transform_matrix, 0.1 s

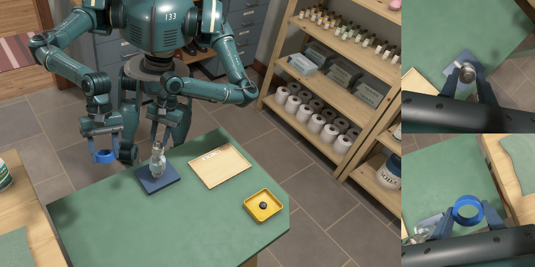R 647 -77 294, 44 11 -89, 45 -88 12, 52. L 494 63 211, 37 -14 -92, -35 -94 0, 34. Base. Camera 1240 127 1038, -69 7 -72, -2 99 11
right matrix: 0.776 0.454 0.438 0.647 0.455 -0.884 0.109 -0.077 0.437 0.115 -0.892 0.294; gripper: 0.052
left matrix: 0.861 -0.346 0.372 0.494 -0.318 -0.938 -0.135 0.063 0.396 -0.002 -0.918 0.211; gripper: 0.034
base: 0.000 0.000 0.000

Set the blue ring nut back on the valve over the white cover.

right matrix: 0.776 0.454 0.439 0.647 0.455 -0.884 0.109 -0.076 0.437 0.115 -0.892 0.294; gripper: 0.043
left matrix: 0.874 -0.305 0.377 0.495 -0.280 -0.952 -0.119 0.083 0.396 -0.002 -0.918 0.235
